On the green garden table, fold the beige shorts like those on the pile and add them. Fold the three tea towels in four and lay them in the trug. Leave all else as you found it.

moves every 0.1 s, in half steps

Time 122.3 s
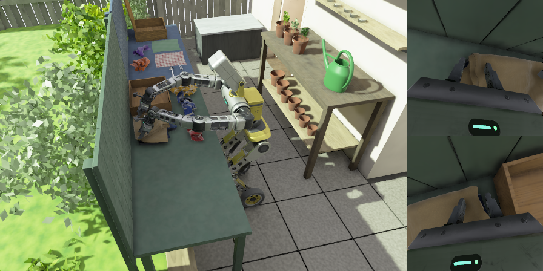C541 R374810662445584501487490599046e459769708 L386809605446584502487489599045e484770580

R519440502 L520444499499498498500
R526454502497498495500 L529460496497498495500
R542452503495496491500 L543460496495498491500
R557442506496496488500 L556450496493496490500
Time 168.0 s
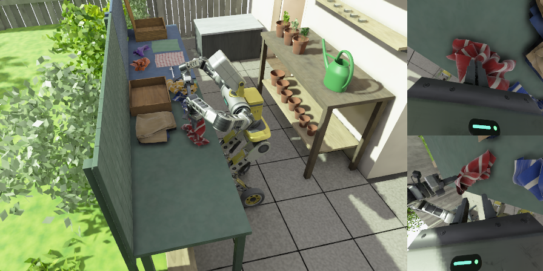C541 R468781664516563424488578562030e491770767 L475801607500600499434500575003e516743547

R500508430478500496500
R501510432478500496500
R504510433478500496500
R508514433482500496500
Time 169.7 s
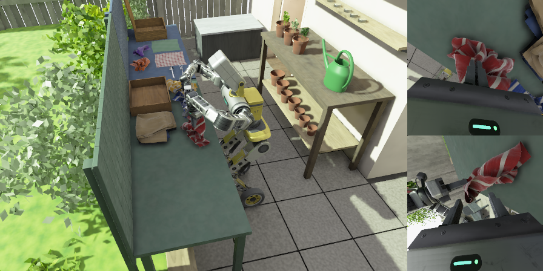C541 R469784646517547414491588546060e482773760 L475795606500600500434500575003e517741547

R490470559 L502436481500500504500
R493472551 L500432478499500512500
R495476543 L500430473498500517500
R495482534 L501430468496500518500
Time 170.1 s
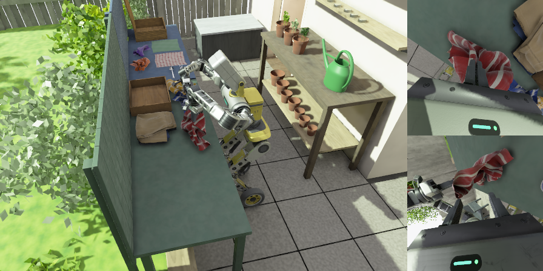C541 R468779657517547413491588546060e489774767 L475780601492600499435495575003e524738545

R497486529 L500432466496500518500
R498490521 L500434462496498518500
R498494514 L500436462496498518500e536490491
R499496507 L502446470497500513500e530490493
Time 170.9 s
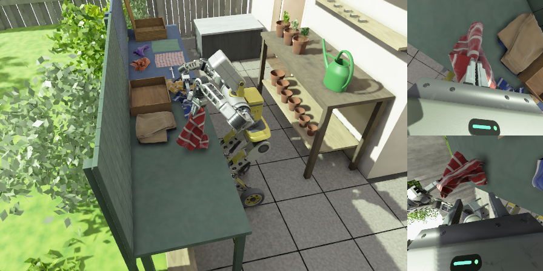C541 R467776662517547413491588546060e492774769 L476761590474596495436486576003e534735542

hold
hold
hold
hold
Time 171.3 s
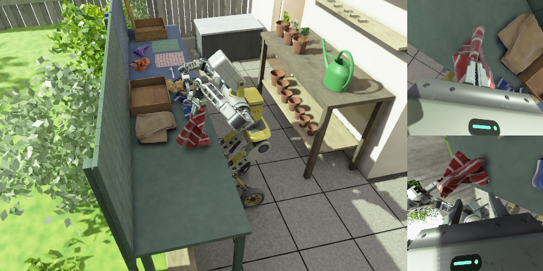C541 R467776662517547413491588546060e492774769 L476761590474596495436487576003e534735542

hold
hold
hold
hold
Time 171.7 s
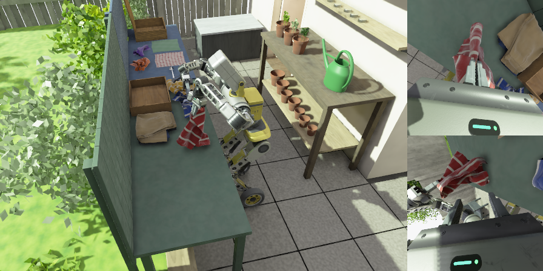C541 R467776662517547413491588546060e492774769 L476761590474596495436487576003e534735542

hold
hold
hold
hold
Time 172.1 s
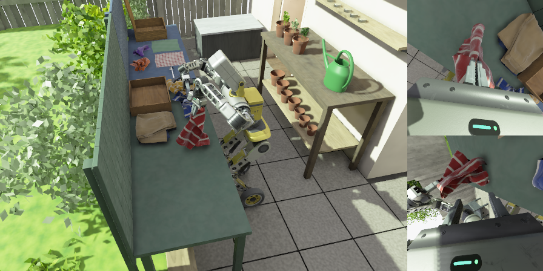C541 R467776662517547413491588546060e492774769 L476761590474596495436487576003e534735542

hold
hold
hold
hold
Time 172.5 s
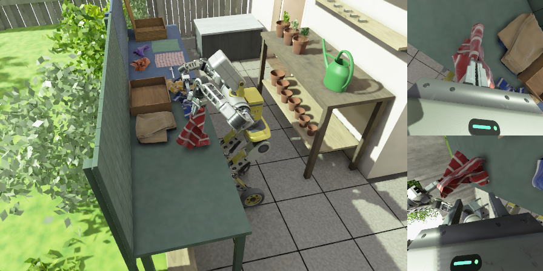C541 R467776662517547413491588546060e492774769 L476761590474596495436487576003e534735542

hold
hold
hold
hold
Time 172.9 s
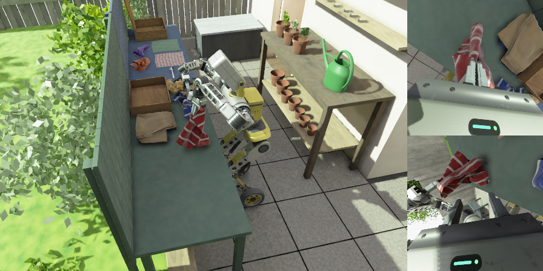C541 R467776662517547413491588546060e492774769 L476761590474596495436487576003e534735542

hold
hold
hold
hold
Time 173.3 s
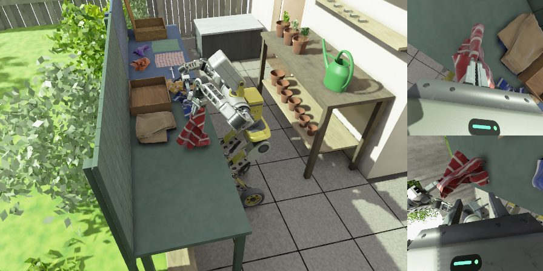C541 R467776662517547413491588546060e492774769 L476761590474596495436487576003e534735542

hold
hold
hold
hold
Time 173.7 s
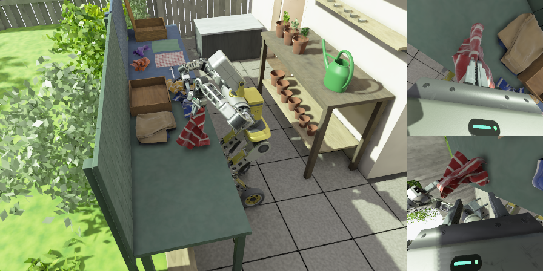C541 R467776662517547413491588546060e492774769 L476761590474596495436487575003e534735542

hold
hold
hold
R496498505500500504500 L492488506500502500500
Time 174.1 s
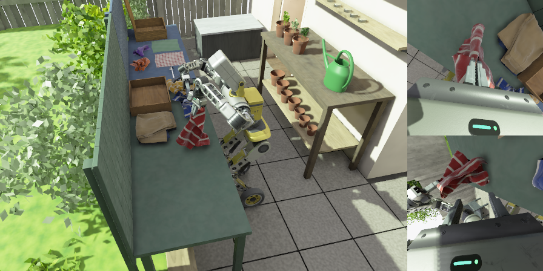C541 R467776662517547413491588546060e492774769 L476761590474596495436487576003e534735542

R490496507499500512500 L481476512499504503500
R483492511499502521500 L470464520496506506500
R477490512499502525500 L461456525495506507500
R475488513500500527500 L458452528495506507500
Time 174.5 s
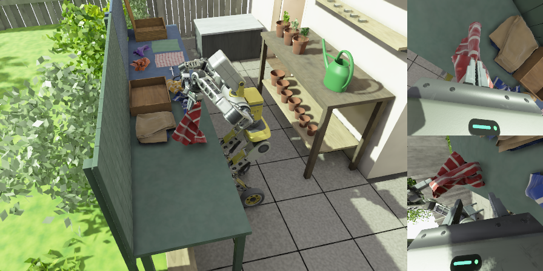C541 R463774665509548413477586546060e494774769 L469752594470595494440486578003e530731548

R474488516500500527500 L458450528496506506500
R476488515500500527500 L459450526496508506500
R475490513500500527500 L459450526496508509500
R475488513500500527500 L457450526496506509500e481476550
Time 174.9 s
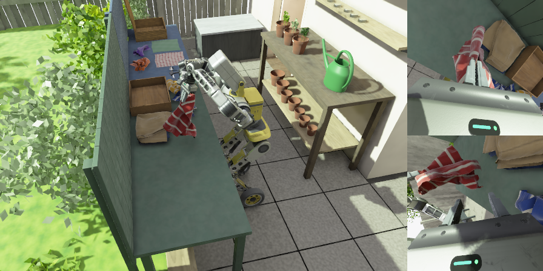C541 R458772668499550413460580546060e495774770 L460742600465593493445486582003e524726558

R475488513499500528500 L459450526496506506500e481476555
R476488515499500528500 L460450527496506506500e480480557
R478488514499500525500 L459454526496508509500
R481490512499500521500 L466462522
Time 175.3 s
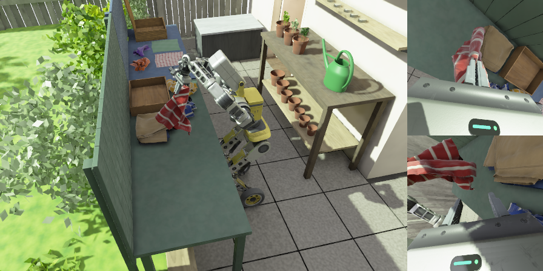C541 R453769671490548413445571545060e496774771 L451731606460591492450486585003e519722570

R486494507499500516500 L476472515497504504500
L488484506497502504500
R498498501
Re502492499 L500500500
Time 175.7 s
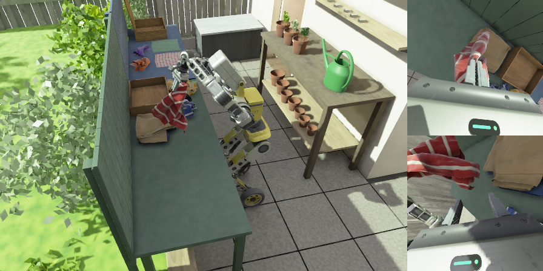C541 R451768672487547413442568545060e497775771 L449728607459591491451486586003e517721575

hold
hold
hold
hold
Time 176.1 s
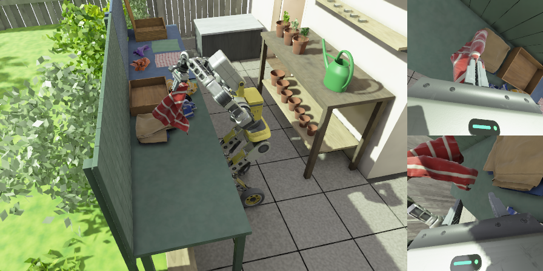C541 R451768671487547413442568545060e497774771 L449729607459591491451486586003e517721575

B500500501
B500500505
B500500512
B500500518
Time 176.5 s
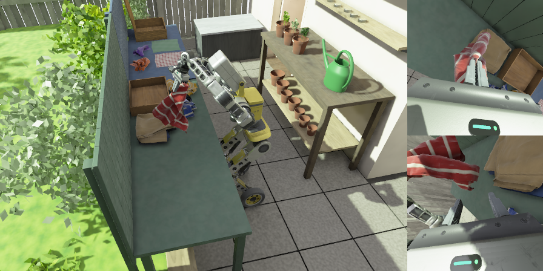C541 R451768669489547412441568544060e495774770 L450729605459591490449486585003e519721575

B500500524
R501500497 L502500499 B500500530
B500500536
B500500542
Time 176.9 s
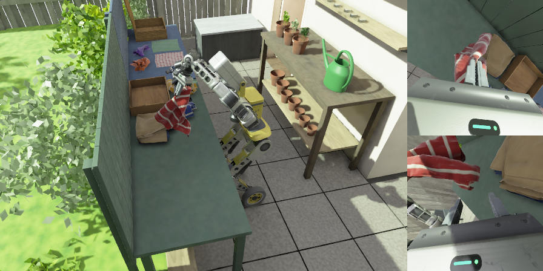C541 R450768659498547412437568538060e485774765 L455729595460591487441486579003e526721571

B500500547
B500500552
B500500557
B500500561
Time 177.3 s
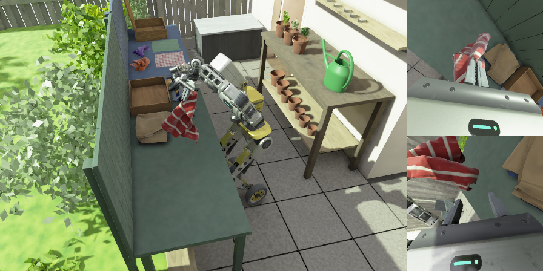C541 R451768641512547413432568527060e469774752 L466729579463591480429486569003e539721568

R499500498 B500500565
L502500499 B500500569
B500500573
B500500576
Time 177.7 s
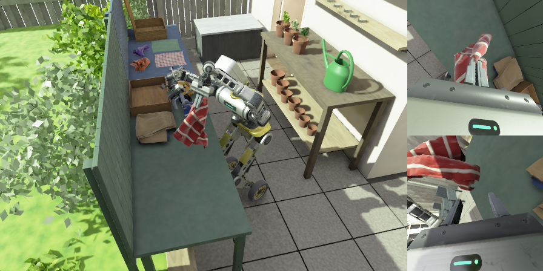C541 R456768619530547417428568512060e451774732 L485729562468591473416486552003e557721566

B500500579
B500500581
B500500583
B500500584
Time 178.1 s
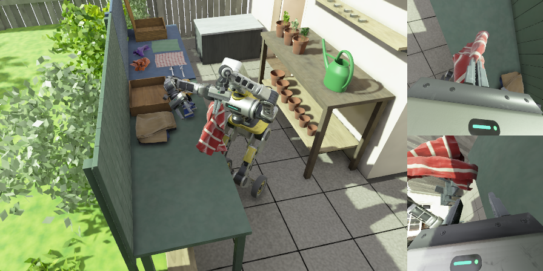C541 R467768595550547427427568494060e435774704 L509729547475591466406486530003e579721569

B500500585
B500500586
B500500586
B500500585
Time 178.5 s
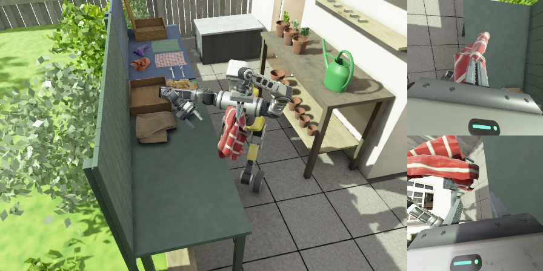C541 R486768575567547442431568475060e426774671 L539729538485591461401486505003e600721577

B500500584
B500500583
B500500582
B500500579
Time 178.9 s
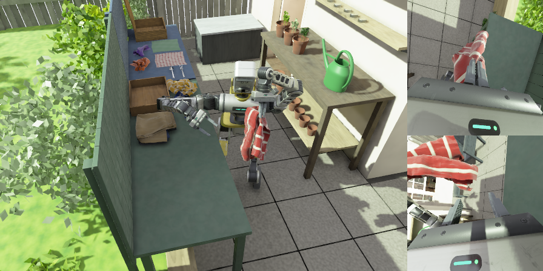C541 R508768559579547461439568459060e426774638 L568729538495591458403486480003e618721591

B500500576
B500500573
B500500570
B500500566
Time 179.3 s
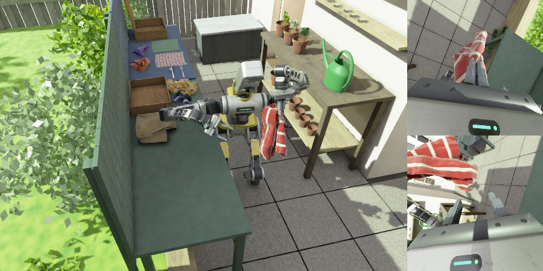C541 R529768551586547479450568447060e433774610 L593729543504591458410486459003e631721606

B500500562
B500500557
B500500552
R498500501 B500500547
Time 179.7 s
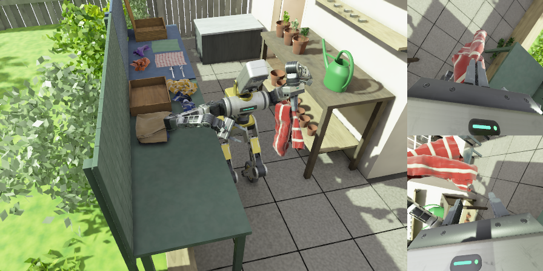C541 R547768548588547493459568439060e443774589 L611729551511591459418486445003e638721620

L499498498 B500500542
B500500537
B500500531
B500500525
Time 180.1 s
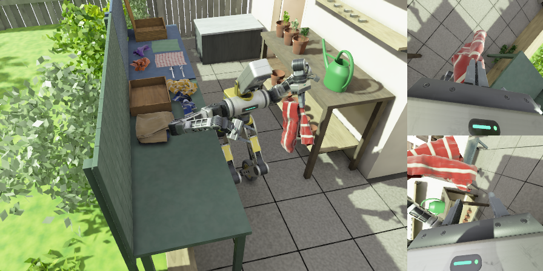C541 R558768548588547503466568435060e451774577 L622728557516591461424486437003e641721629

B500500519
B500500512
R497500499 L497500499 B500500506
B503500502
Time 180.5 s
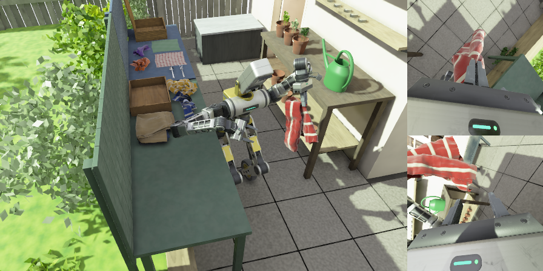C541 R561768548588547506468568434060e454774572 L625728559517591461426486434003e642721633

B511500500
B521500500
B532500500
B542500500
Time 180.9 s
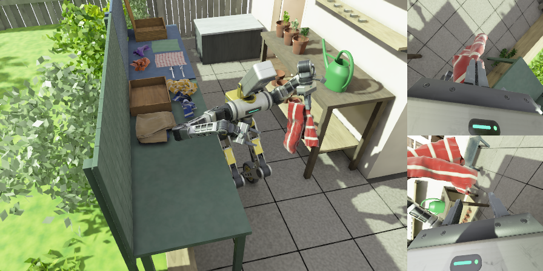C541 R565768539588547505468568434060e457774565 L629728550517591461426486434003e645721625

B551500500
B557500501
B562500501
B565500501
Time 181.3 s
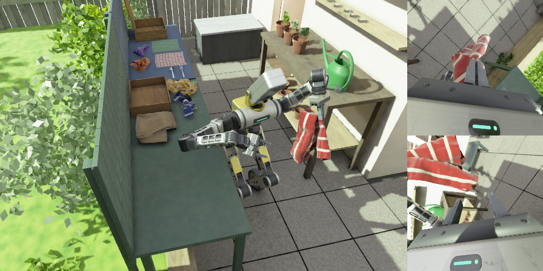C541 R576768515588547506468568434060e467774543 L639728526517591461426486434003e655721603

B567500500
B567500500
B565500500
B562500501
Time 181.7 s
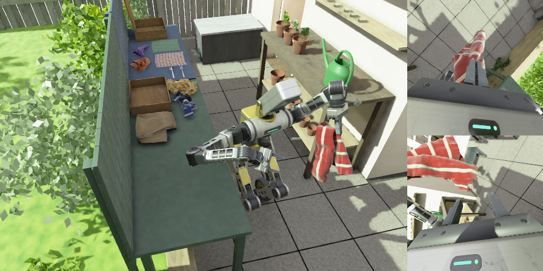C541 R588768489588547506468568434060e479774516 L651729500517591462426486434003e666721577

B556500501
B549500500
B541500500
B532500500
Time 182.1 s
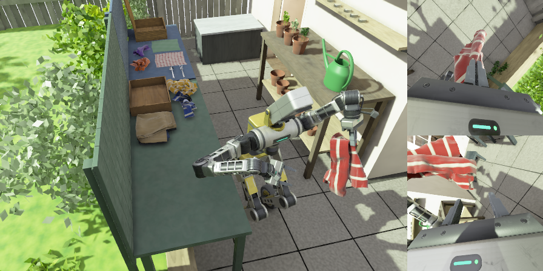C541 R596769470588547506468568434060e488774496 L659729481517591462426486434003e675721557

B522500500
B511500500
B503500499
B499500494
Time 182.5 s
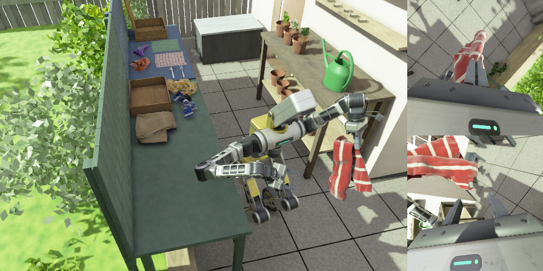C541 R597768466588547506468568434060e490774490 L661728477517591462426486434003e678721551

B499500487
B500500480
R500500500 B501500474
B501500468
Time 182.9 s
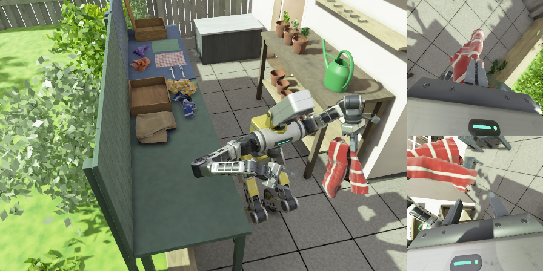C541 R590768466588547500464568436060e486774496 L654728473514591460422486439003e676721546

R498500501 B500500462
L497500499 B500500456
B500500450
R500500500500502500500 B500500445
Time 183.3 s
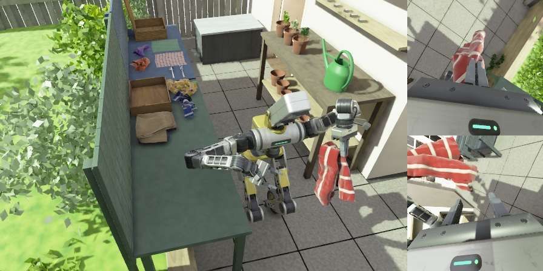C541 R575768468587547488455568442060e476774511 L639729465509591459414486450003e672721536

B500500440
R498500501 B500500436
B500500432
L500500500500502500500 B500500428
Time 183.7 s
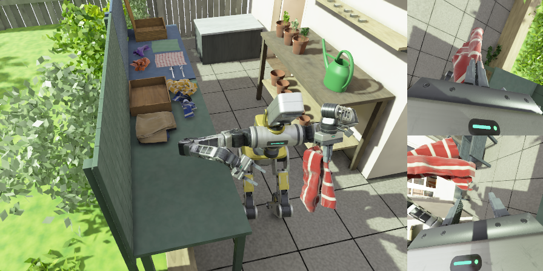C541 R555768473583547470444568452060e467774535 L617729458501591458406486468003e663721521

B500500424
B500500421
L498500501 B500500419
B500500418
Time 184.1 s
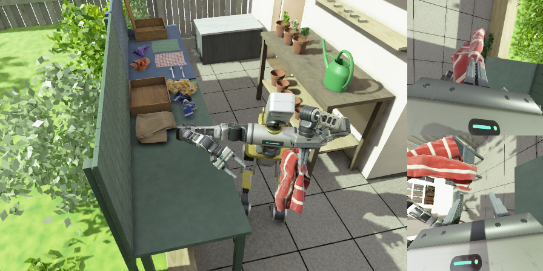C541 R532768485573547451435568467060e461774565 L589729455490591459401486492003e649721506

B500500416
B500500415
B500500414
B500500415
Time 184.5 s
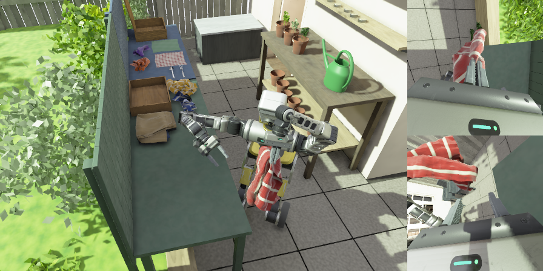C541 R512768503558547434428568485060e464774599 L559729460480591463403486518003e630721493

B500500416
B500500417
B500500418
B500500420
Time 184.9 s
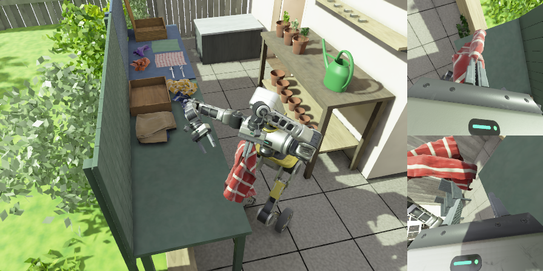C541 R497768525540547421427568503060e474774630 L532729472472591469410486541003e609721486

B500500422
B500500425
B500500429
B500500434
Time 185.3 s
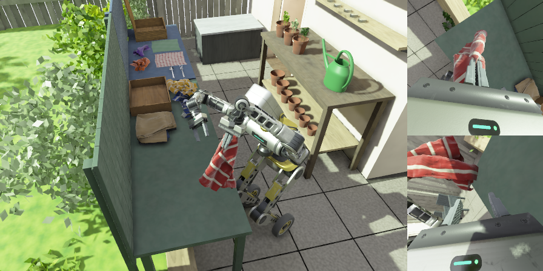C541 R489768548522547414429568519060e490774655 L512729488466591476421486560003e589721485

B500500438
B500500442
B500500447
B500500453
